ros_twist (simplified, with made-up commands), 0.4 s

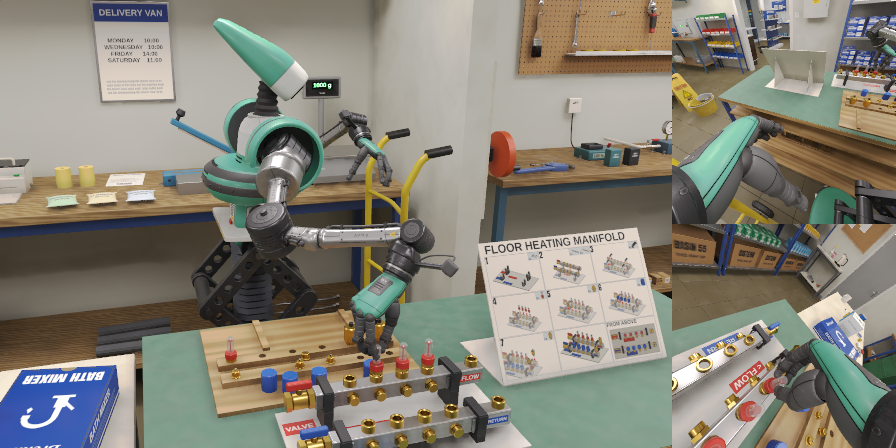R 70 -767 148, 0 0 -100, -94 -34 0, 7, tips 13 35 124, 25 57 126, 6 56 125, -10 43 56, -22 41 51. L 336 22 263, -39 -38 -84, -66 75 -3, 96, tips 15 12 123, 21 -106 124, 4 -106 125, -13 -107 122, -28 -104 102. Base. Camera -313 -1709 724, 29 90 -31, 95 -30 1

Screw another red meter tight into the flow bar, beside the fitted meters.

right_twist: {linear: {x: 0.000, y: -0.001, z: 0.000}, angular: {x: 0.01, y: 0.00, z: 1.29}}
right_gripper: {position: 0.015}
right_thumb: {thumb_x: 0.000, thumb_y: -0.018, thumb_z: 0.001}
right_index: {index_x: 0.001, index_y: 0.017, index_z: 0.001}
right_middle: {middle_x: 0.000, middle_y: 0.015, middle_z: 0.001}
right_ring: {ring_x: 0.002, ring_y: -0.002, ring_z: 0.003}
right_little: {little_x: 0.000, little_y: 0.000, little_z: 0.000}
left_twist: {linear: {x: 0.000, y: 0.000, z: 0.000}, angular: {x: 0.00, y: 0.00, z: 0.00}}
left_gripper: {position: 0.096}
left_thumb: {thumb_x: 0.000, thumb_y: 0.000, thumb_z: 0.000}
left_index: {index_x: 0.000, index_y: 0.000, index_z: 0.000}
left_middle: {middle_x: 0.000, middle_y: 0.000, middle_z: 0.000}
left_ring: {ring_x: 0.000, ring_y: 0.000, ring_z: 0.000}
left_little: {little_x: 0.000, little_y: 0.000, little_z: 0.000}
cmd_vel: {linear: {x: 0.000, y: 0.000}, angular: {z: -0.002}}
